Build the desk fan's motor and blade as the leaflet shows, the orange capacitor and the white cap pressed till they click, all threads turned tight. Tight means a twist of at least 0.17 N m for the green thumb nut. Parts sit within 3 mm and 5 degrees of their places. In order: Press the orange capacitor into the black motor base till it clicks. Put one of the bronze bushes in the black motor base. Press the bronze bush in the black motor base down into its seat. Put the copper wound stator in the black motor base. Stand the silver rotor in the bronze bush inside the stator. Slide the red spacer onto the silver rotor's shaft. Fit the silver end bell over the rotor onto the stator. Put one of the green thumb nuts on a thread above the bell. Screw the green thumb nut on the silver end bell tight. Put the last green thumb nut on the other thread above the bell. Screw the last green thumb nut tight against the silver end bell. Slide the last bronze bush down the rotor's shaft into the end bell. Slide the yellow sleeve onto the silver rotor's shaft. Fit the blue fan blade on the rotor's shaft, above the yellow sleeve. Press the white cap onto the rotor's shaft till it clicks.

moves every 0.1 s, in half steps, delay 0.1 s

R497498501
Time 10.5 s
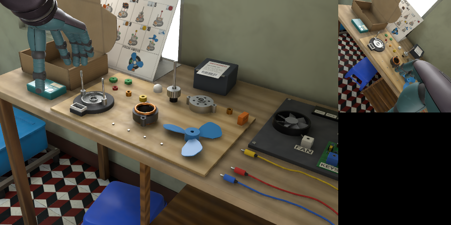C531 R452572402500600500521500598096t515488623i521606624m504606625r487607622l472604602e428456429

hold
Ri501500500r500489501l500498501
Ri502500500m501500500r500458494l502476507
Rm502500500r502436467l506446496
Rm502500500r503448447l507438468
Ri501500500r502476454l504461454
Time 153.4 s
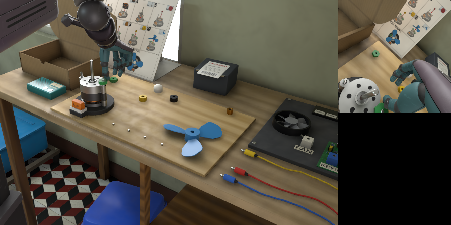C531 R463620498496600498540503591030t516530622i524574625m506574625r490540566l478539559e437482481

R470502464t495490501
R461502484t498489502
R458502500t502489501
R465500519t505492501
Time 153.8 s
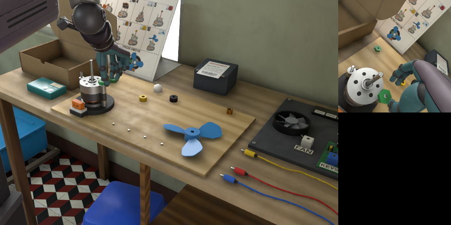C531 R459620494496600498540503592039t508520624i524574625m506574625r490540566l478539559e434483481

R477500531t507496501
R496498538t508500501
R512498536t507504501
R528498526t505508500
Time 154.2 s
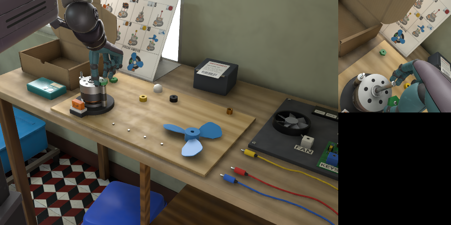C531 R456620500496600498540504592050t516509625i524574625m506574625r490540566l478539559e431482481

R540498514t502511500
R542498495t498512499
R541500477t493511499
R528502460t491505499e518508500
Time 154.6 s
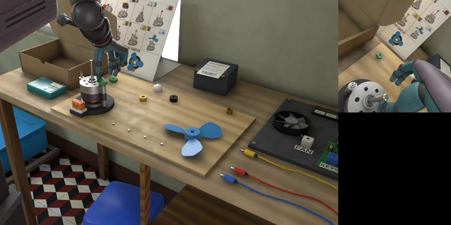C531 R460620502495600498540503592037t524522624i524574625m506574625r490540566l478539559e436482481

R509502451t490499500
R488502455t491494501
R470502464t494491501
R460502481t498489501
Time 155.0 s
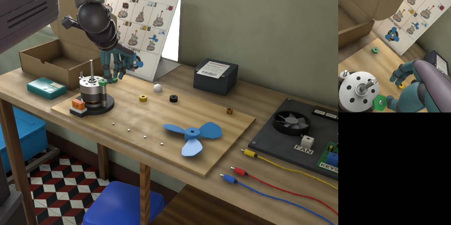C531 R462620495496600498540503592031t512528623i524574625m506574625r490540566l478539559e436483481

R459500498t501490501
R465500519t505492501
R477498531t507496501
R493498539t508500501
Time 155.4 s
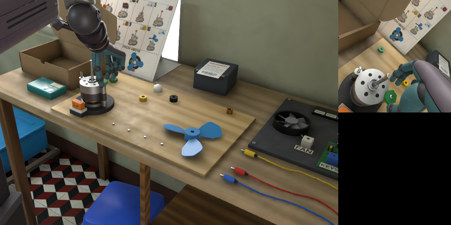C531 R456620496496600498540504592047t510513624i524574625m506574625r490540566l478539559e431483481

R511498538t508504501
R527498528t506508500
R537498520t503512500
R535498514t499514499
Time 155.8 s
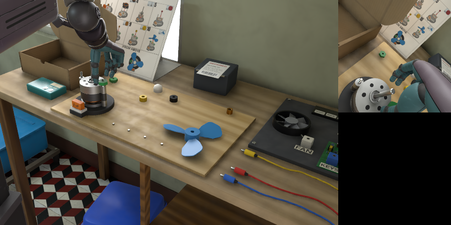C531 R457620501495600498540504592050t521510625i524574625m506574625r490540566l478539559e433482481

R525496514t494514499
R501496507t492511499
R474498499t494503500
R458498487t497497500
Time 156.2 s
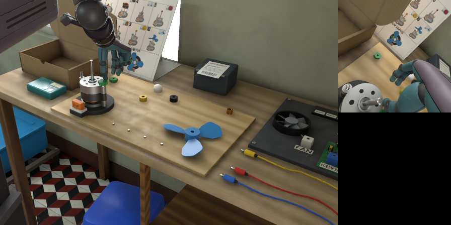C531 R459620503495600498540504592035t517524624i524574625m506574625r490540566l478539559e434482481

R458498472
R471500458t500496500
R491500449500498500500t500498500
R511500448501486503500
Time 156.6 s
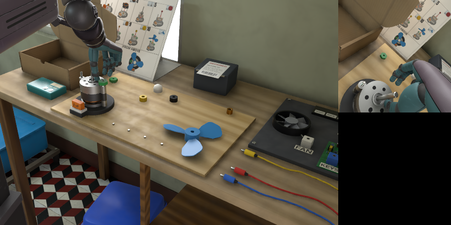C531 R453620498496600498540503592039t515520624i524574625m506574625r490540566l478539559e430482481

R523500451505474504500e558512498
R522500466504476506500e552510498
Re529506498
hold
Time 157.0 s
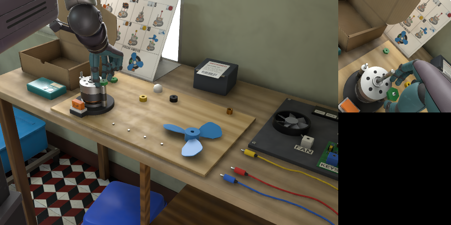C531 R456620492493600499528503596039t515520624i524574625m506574625r490540566l478539559e437484481

hold
hold
R501498498
R501498498500498500500
R502498496502486501500
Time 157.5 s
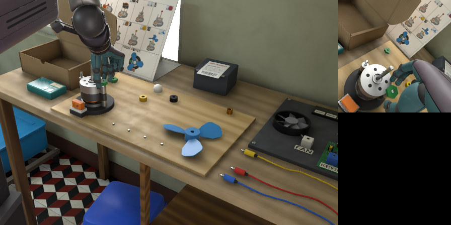C531 R456620492493600499528503596039t515520624i524574625m506574625r490540566l478539559e438484481

R502500496505474504500
R502500496505476504500
R502500496
hold
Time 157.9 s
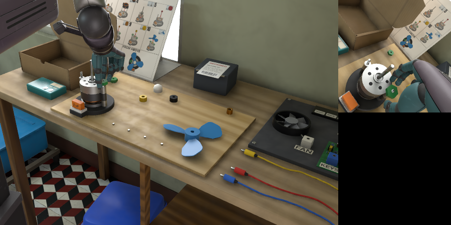C531 R456620492492600500517501599039t515520624i524574625m506574625r490540566l478539559e442485480

R499500497500498500500
hold
hold
R501498498t500505500i500495500m500495500
R501496498499498502500
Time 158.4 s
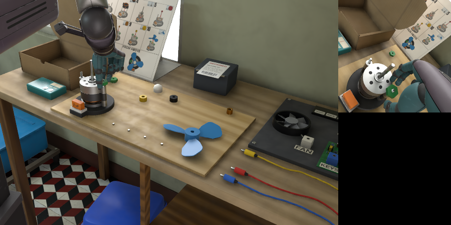C531 R456620491492600500515501599039t515520624i524574625m506574625r490540566l478539559e442485480

Ri500495500m500495500
Rt500504500i500495500m500495500
Rt500503500i500495500m500495500
R499500497500502500500t500504500i500495500m500495500
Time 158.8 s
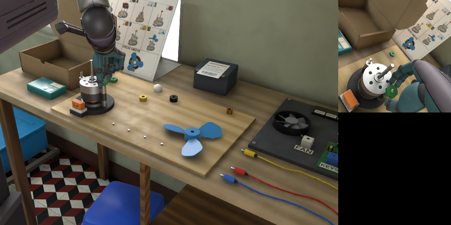C531 R456620491491600499514502599027t515525624i524567625m506567625r490540566l478539559e443484480

R499500497500516500500t500504500i500494500m500495500
R497500496500532500500t500504500i499500500m500499500
R497500496500542500500t500506498i499496498m500496498
R497502496500546500500t502519494i498490496m499490495r500500497l501500498
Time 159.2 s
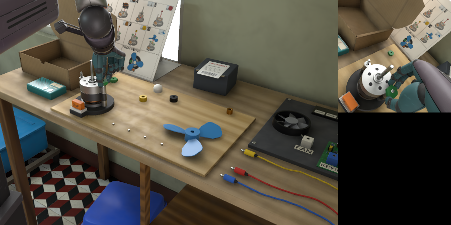C531 R456620492491600501528502596022t514528624i524565626m506566626r490540566l478539559e440484480

R499502497500548500500t505530488i498483494m499483492
R499500497500548500500t506532487m499482492r500500497l501501497
R498500499500548500500t507532487i497484495r500500497
R498500499500548500500t509532486r500500497l501500498
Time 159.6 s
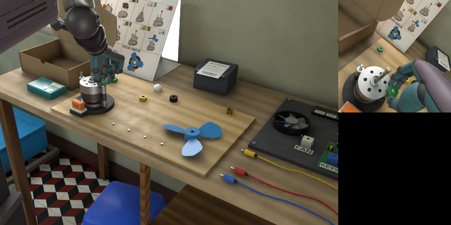C531 R456620491491600503551502586017t511530623i525562625m506563624r490540563l479540557e435484481

R500500500500548500500i497484494r500500497l500500498
R501500498498548499500t511532487i497484494r500500497l500500498
R501500498498548499500
R500500500500548500500t512531487r500501497l500501498
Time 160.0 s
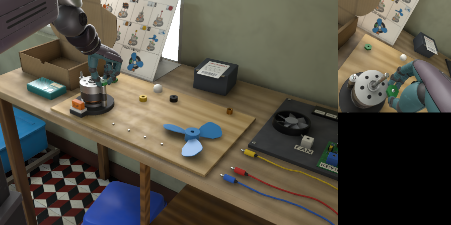C531 R456620491492600505575502566017t511531623i525562625m506563625r490540559l479540554e427483481

R500500500500548500500
R500500500500548500500
R500500500501548498500t513532486r500501499l500501498
R501500498501550498500e419508493
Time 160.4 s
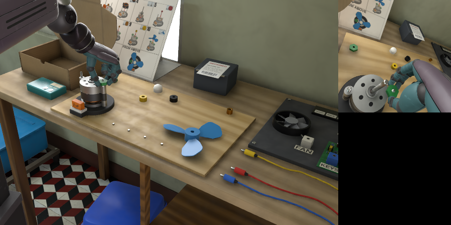C531 R456620492494600507590502543017t511531623i524562625m506563625r490541557l478541552e418483481

R503500499500550500500
R503500499500550500500t514532486r499501499
R503500499500548500500
R502500501500546500500
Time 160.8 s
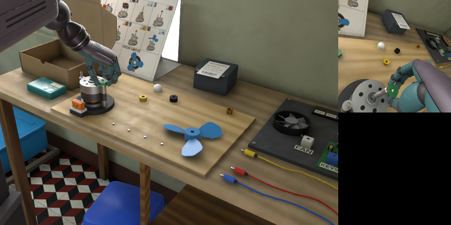C531 R456620491496600508598502519016t511531623i524561625m506563625r490542556l478542551e405485479

R502500501500532500500
R502500501500518500500
Rt516532485i496483493r500501500
hold
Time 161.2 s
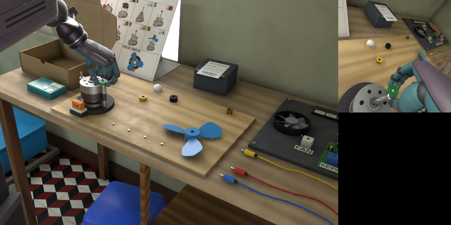C531 R456620492498600509600502502016t510531623i524561625m506563625r490542556l478542551e402485479

Rt517532485
hold
Rt510517495i498491497m499491497
Rt499500500i501500500m500499500
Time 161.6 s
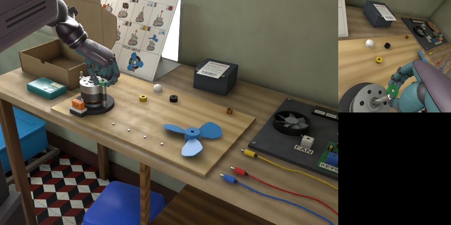C531 R456620492498600509600502502017t510531623i524562625m506563625r490543556l478542551e402485479

Rt500498500i500502500m500502500
Rt501496500i500504500m501504500
Rt503491500i500510500m500509500r500499502l500499501
Rt505490501i500510500m500510500r500500504l501497503
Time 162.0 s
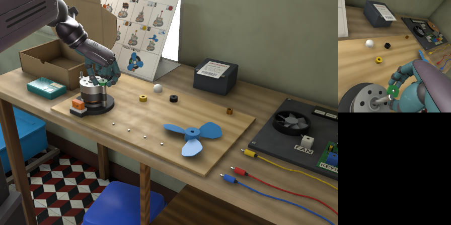C531 R456620492498600509600502501026t510526623i524566625m506568625r490543556l478542551e402485479

Rt505494501i500507500m500507500r500499504l501498505
Rm500502500
R502498496t502501500m500499500r500497504l500500502
Rr500498504l500501503
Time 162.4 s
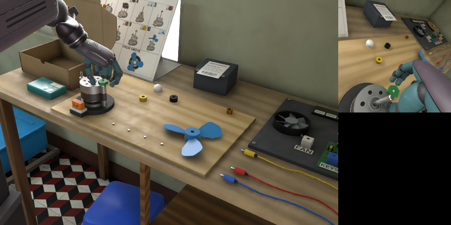C531 R456620492498600509600502501039t515520624i524573625m506574625r490541561l479539555e402485479

R502498496500494500500r500499504l500500503
R504498497500484500500r500500502
R504500495501474498500r500500502e476514495
R505500494501464498500l500500501
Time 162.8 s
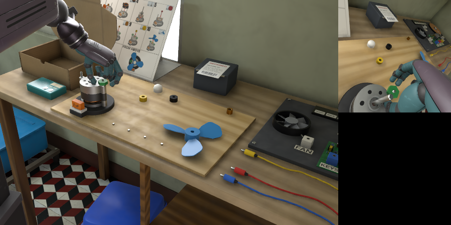C531 R456620492498600508600501509038t515521624i524573625m506573625r490540565l478539558e399487478

R504500495501458498500
R504500497502456501500l501500501
R500500500501454503500
R500500500501454503500
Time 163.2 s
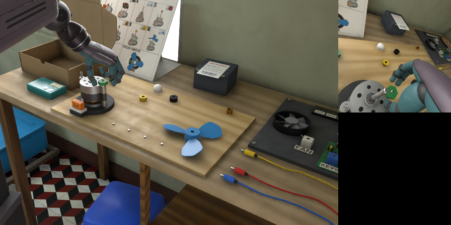C531 R457620491496600508594501533038t515521624i524573625m506573625r490540566l479539559e409485480

R499500502502452501500
R498500499502454501500
R501500498502454501500
R501498498500454500500
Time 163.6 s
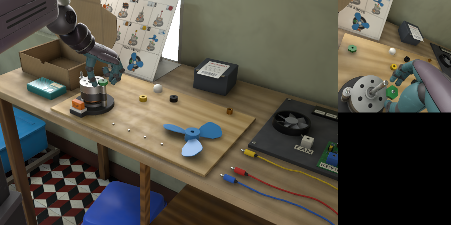C531 R456621492494600507582501557038t515521624i524573625m506573625r490540566l479539559e419485482

R502498496500454500500
R501498498500454500500
R501500498501454503500
R501500498501454503500
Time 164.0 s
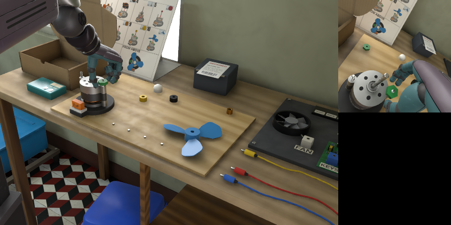C531 R456620492492600504561501579038t515521624i524573625m506573625r490540566l479539559e427485482

R502500496502458501500
R501498498500462500500
R501498498500472500500e518502500
R501498498500482500500
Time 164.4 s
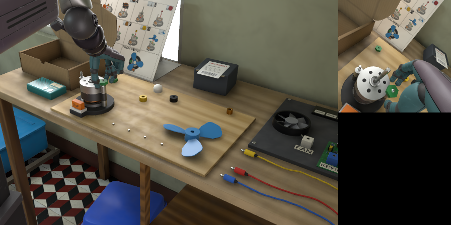C531 R456620492491600503544501590038t515521624i524573625m506573625r490540566l479539559e433486482

hold
hold
hold
R501498498500502500500t500504500i500496500m500495500
R500496500
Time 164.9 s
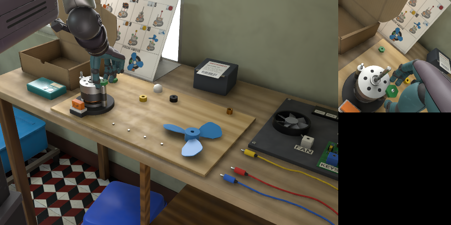C531 R456620491491600502541501591036t515521624i524573625m506572625r490540566l479539559e433486482

Ri500496500m500495500
Rt500503500i500496500m500495500
Rt500503500i500496500m500495500
R501498498500504500500i500496500m500495500
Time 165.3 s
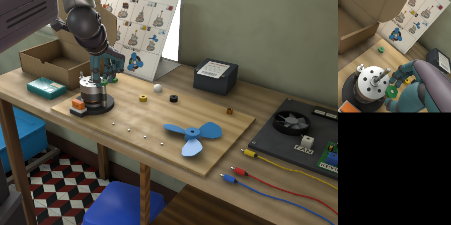C531 R456620492491600502542501591027t515525624i524568625m506566625r490540566l479539559e433485482

R499498497500516500500t500498500i500496500m500495500
R498500499500532500500i500496500m500495500
R498500499500542500500i500496500m501500500
R499500497500548500500i500496500
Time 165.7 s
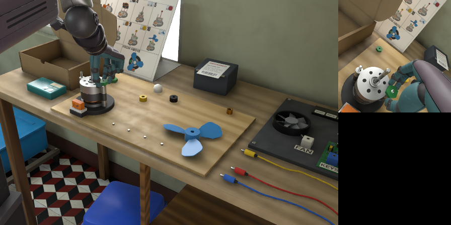C531 R456620492492600503552501586024t515523624i524563625m506562626r490540566l479539559e430485482

R499500497500548500500i500495500
R499500497500548500500i500497500
R500500496500548500500t501513497i499495498m499493497r500500499l500500499e444500498
R500500496500548500500t503526493i497490496m499487495r500500497l500500497
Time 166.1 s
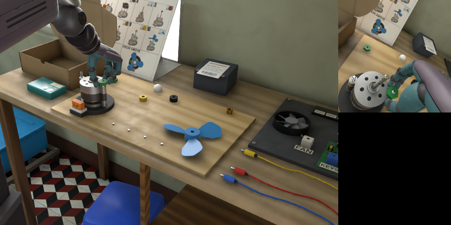C531 R456620492493600506573501568023t515523624i524560626m507563626r490540566l479539559e422484482

R500500496500548500500t504534487i497485493m498482492
R503500495500548500500t504530489r500500497
R503500495500548500500t505530488i497484494m499480491r500500497l501501498
R505500494498548499500t507530488i497486494l501501498
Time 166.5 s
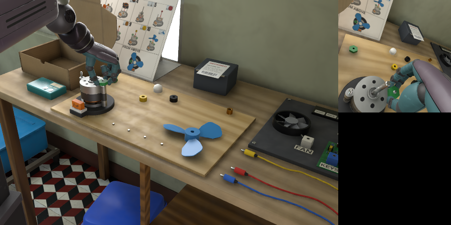C531 R456620492495600508589501545016t512529623i524557624m506563625r490540563l479539556e412484481

R503500493498550499500i497487495m499479490r500500497l501501498
R503500493498550499500t510531487r500500497l500500498
R503500495500546500500e407530477
R503500495502542501500t514531487m494478489r500501497l500500498e463512489
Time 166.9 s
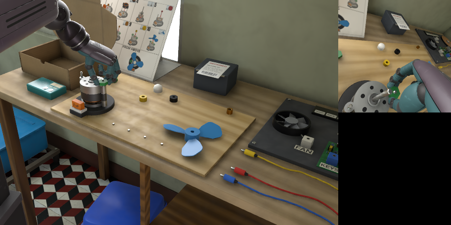C531 R456620492498600508598501518015t508530623i525555624m511564626r490540560l479540554e396488477

R503500495501534503500e510494502
Rt518530488m493476488l500501498
hold
R503500493498504499500t519531487m493475487r500501499
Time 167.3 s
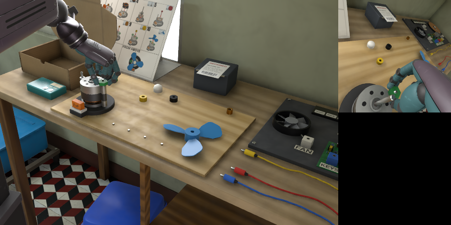C531 R456620493498600510600502501014t506530622i524554624m512564626r490541557l478541552e397487477

Rt520531487
hold
Rt520532486m496475487r499502499
R501500494t515526490i497491496m497480491r499501499
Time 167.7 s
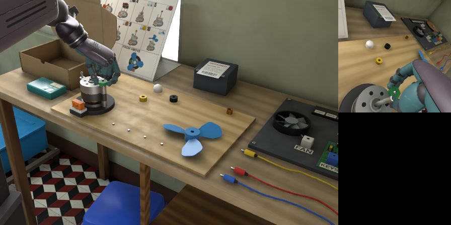C531 R456620492498600509600501501015t511529623i524555624m507564626r490542556l478541551e397487477

Rt505510497i499496498m499492497r500501500
R501498494t498499500i500501500m501501500r501499500
Rt498497500i501502500m502503500
Rt499495500i500504500m501504500r500499500
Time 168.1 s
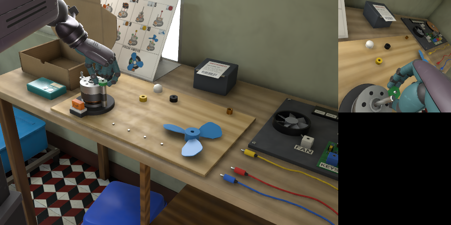C531 R456620492498600509600502501019t510528623i525557625m508566626r491542556l478541551e397487477

Rt502485500i502519500m500513499r500499502l500499501
Rt504487501i499524500m499516499r499499506l500498505
Rt504491501i499525499m498511499l500499504
Rt503498501i498508500m499502500l500499503
